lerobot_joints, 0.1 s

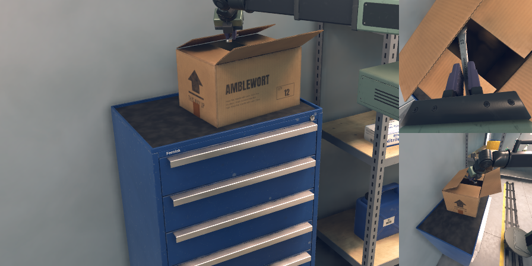R joints -23 161 161 -34 -72 66, 803 215 301, 49 -37 -79, -61 -79 0, 12. Torso joints 936. Camera -801 1096 730, 83 -38 -40, -44 -90 -5
{"j1.pos": -23.1, "j2.pos": 160.7, "j3.pos": 160.7, "j4.pos": -33.9, "j5.pos": -72.4, "j6.pos": 65.9, "grip.pos": 13, "t1.pos": 936.0}

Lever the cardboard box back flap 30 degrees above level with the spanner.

{"j1.pos": -23.4, "j2.pos": 160.7, "j3.pos": 160.7, "j4.pos": -35.7, "j5.pos": -72.0, "j6.pos": 66.6, "grip.pos": 1, "t1.pos": 936.1}
